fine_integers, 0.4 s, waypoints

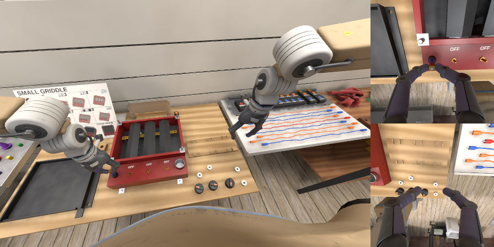R 329 -272 1051, 0 0 -100, 0 -100 0, 44, tips 0 -31 146, 0 30 146. L 306 260 955, -1 0 -100, 0 -100 0, 9, tips 0 13 146, 0 -13 146. Base. Camera 93 -12 1455, 63 -10 -77, -15 -99 0
32892,-27221,105082,31391,40,-5,4423,0,-3074,14607,0,3009,14646,30551,26005,95502,31410,41,-110,898,0,1262,14587,0,-1296,14649,0,0,0

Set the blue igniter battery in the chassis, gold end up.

32898,-27280,105067,31385,40,-6,4384,0,-3057,14619,0,3044,14653,30551,26005,94502,31400,35,46,0,0,589,14345,0,-262,14232,0,-4,-1
